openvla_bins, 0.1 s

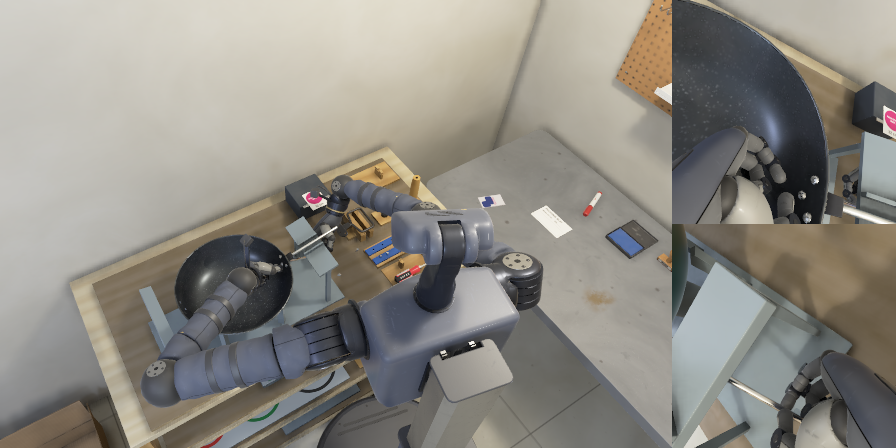R -37 101 1691, 12 96 -25, -68 26 69, 0, tips 18 42 105, 19 56 107, 7 45 63, -11 43 56, -22 42 51. L -168 121 1565, 70 -1 72, 72 4 -70, 3, tips 18 -34 106, 18 -61 108, 7 -43 74, -10 -40 66, -21 -40 59. Base. Camera 1478, 2 -62 -78

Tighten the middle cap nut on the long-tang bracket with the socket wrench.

129 127 130 137 127 136 0 128 128 128 128 128 128 128 128 128 128 128 128 128 128 128 128 128 128 127 130 130 9 128 128 128 128 128 128 128 128 128 128 128 128 128 128 128 128 128 128
